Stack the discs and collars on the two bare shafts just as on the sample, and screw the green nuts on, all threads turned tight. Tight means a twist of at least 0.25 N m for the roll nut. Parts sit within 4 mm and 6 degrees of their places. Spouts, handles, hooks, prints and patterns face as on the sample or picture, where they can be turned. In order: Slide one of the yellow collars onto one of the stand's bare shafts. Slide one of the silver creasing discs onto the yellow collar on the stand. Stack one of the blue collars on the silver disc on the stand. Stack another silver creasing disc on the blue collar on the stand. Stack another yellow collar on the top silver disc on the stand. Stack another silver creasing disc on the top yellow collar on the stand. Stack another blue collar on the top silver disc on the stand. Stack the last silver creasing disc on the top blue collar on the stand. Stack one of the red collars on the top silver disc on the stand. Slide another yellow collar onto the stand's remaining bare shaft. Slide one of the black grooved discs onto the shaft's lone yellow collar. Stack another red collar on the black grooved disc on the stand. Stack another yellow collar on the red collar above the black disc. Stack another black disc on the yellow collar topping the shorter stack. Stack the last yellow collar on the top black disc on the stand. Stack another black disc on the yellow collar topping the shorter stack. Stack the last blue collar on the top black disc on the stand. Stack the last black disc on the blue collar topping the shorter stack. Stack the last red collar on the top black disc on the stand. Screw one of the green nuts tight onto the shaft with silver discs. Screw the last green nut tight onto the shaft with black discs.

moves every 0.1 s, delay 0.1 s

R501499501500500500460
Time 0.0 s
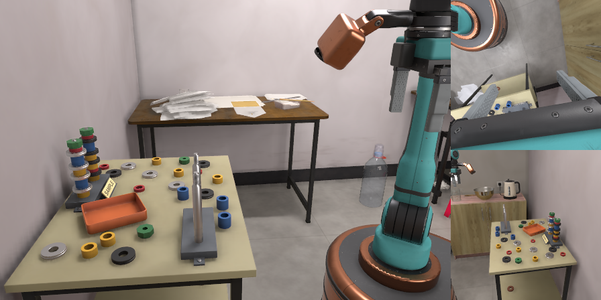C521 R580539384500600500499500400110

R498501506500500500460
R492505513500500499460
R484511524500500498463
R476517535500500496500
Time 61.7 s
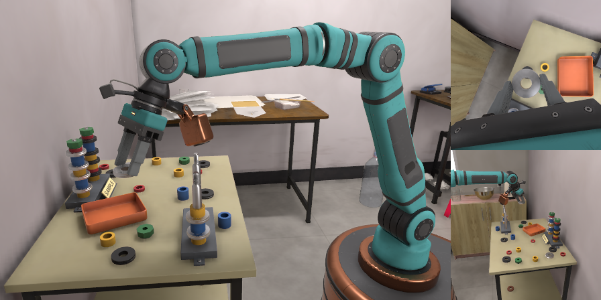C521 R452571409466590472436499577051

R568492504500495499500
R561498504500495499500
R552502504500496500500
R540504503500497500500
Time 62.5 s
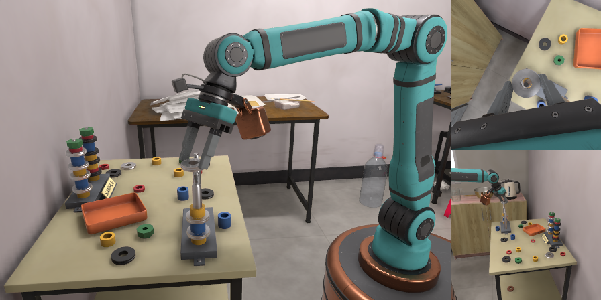C521 R485570411468590469430500571051

hold
hold
R501506501
R500514502
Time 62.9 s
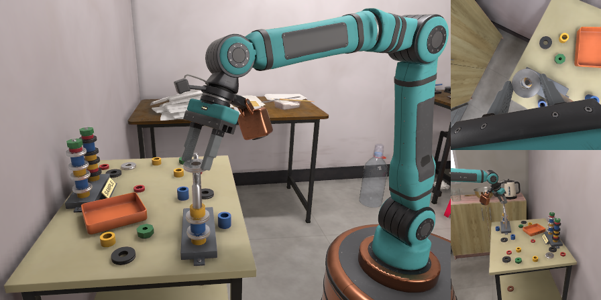C521 R486570411469590469430500571051

R500521502
R500524501
R501526501
R501528501
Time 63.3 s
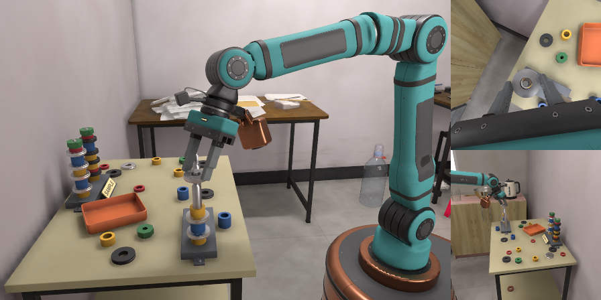C521 R485577411468590469430500571051

R502530501
R501531501
R501528501
R501522501
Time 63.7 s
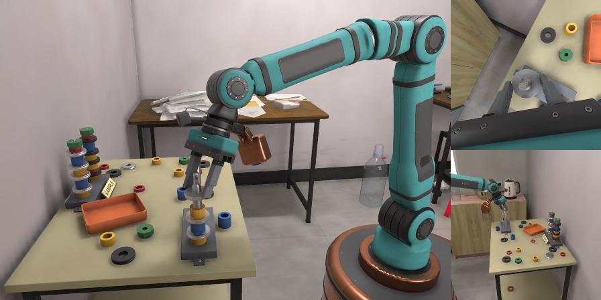C521 R486588411469590469430500571051

R501514501
R501507501
hold
R501500501500500500513
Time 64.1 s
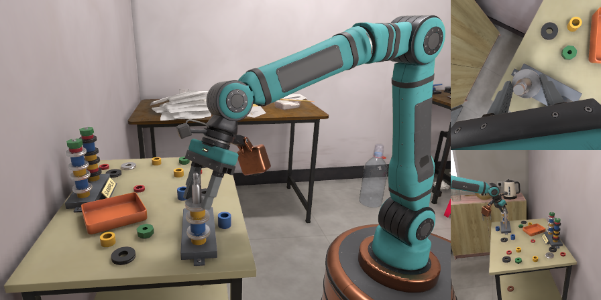C521 R486593411469590469430500571051

hold
hold
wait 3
R507494507
R514489514
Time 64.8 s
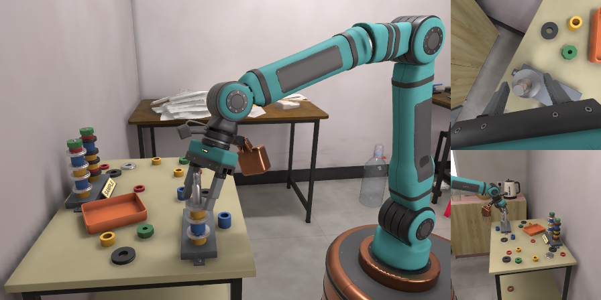C521 R486593411469590469430500571064

R523484525
R529485534500500500484
R531498541501500499500
R529514543
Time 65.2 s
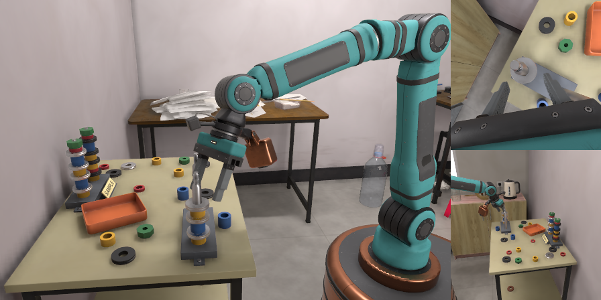C521 R491590417468590469430500571061

R523530540502500498500
R517539534
R512541525
R508537517501500499500
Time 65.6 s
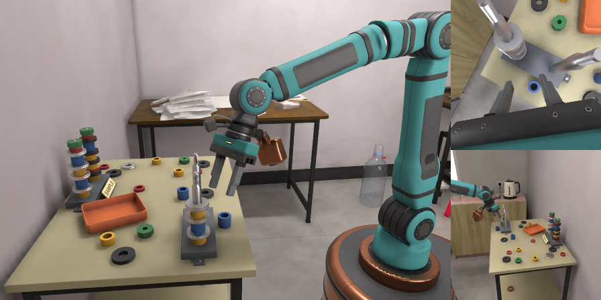C521 R499597430470591470430500571048

R505529510
R503521506
R501512503
R501505501
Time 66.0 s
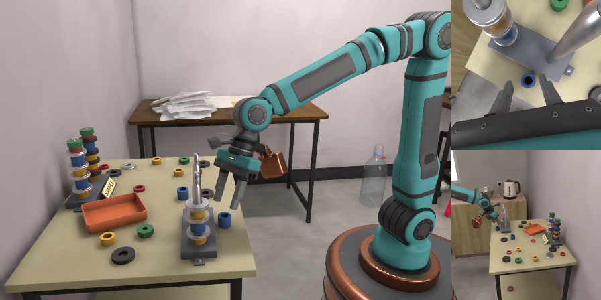C521 R501608434471591471430500571048

hold
hold
R501499501
hold
R500503501
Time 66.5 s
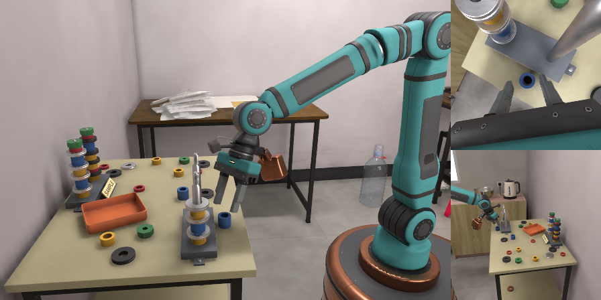C521 R501610434471591471430500571048

R500511501
R500517501
R500518501
R500513500
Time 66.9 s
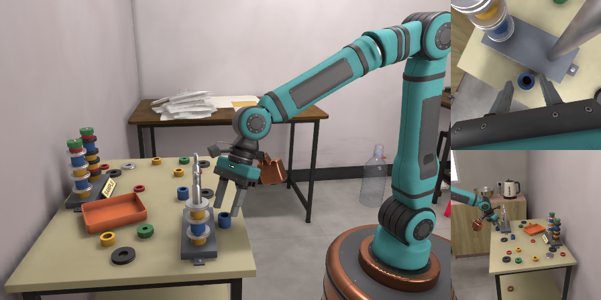C521 R501614434471591471430500571048

R501507500
R501503500
hold
hold
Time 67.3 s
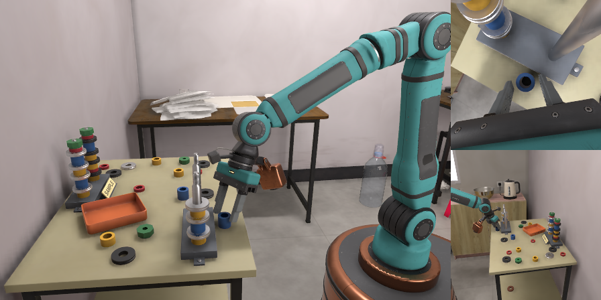C521 R501616434471591471430500571048

R501499501500500500475
hold
hold
hold
hold
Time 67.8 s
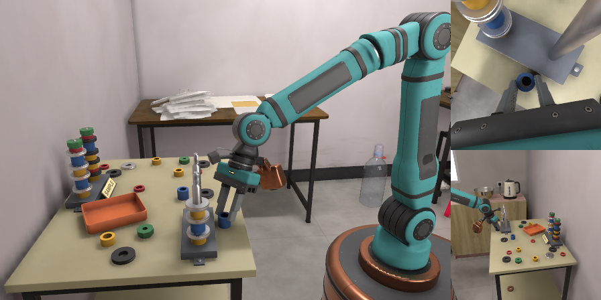C521 R501617434471591471430500571033

hold
R501487500
R501475500500499500500
R500457499500497500500
R499444498500495500500
R497436495500493500500
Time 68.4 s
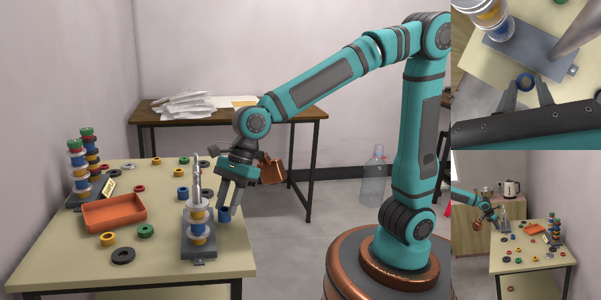C521 R501611434471591471429500571033

R494432490500492500500
R490433483500492500500
R486435476500492500500
R482438471499492500500
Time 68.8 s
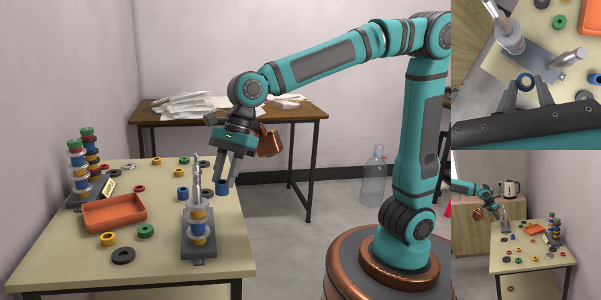C521 R499589431474592469424500564033

R480440467499492501500
R479442466499492501500
R480447466499492501500
R481465469499493500500
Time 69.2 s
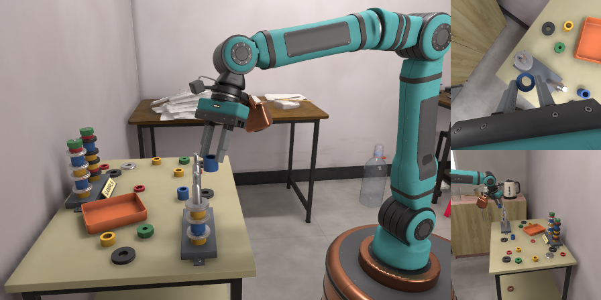C521 R493570421477592467418500557033

R484486473499494500500
R489504482
R494512490
R499510497
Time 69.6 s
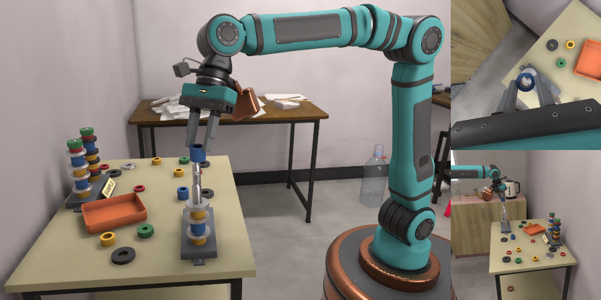C521 R487563412479591465414500551033

hold
hold
R501499501500499500500
R501499501
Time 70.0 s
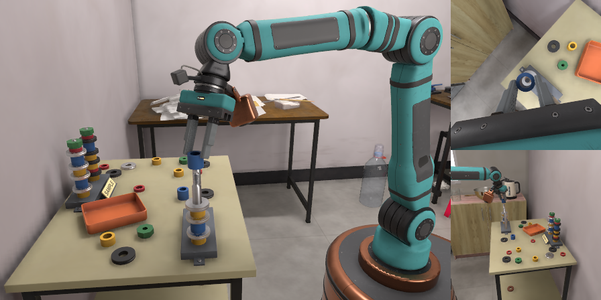C521 R486565411479591465414500551033

hold
hold
R501506501
R501513501
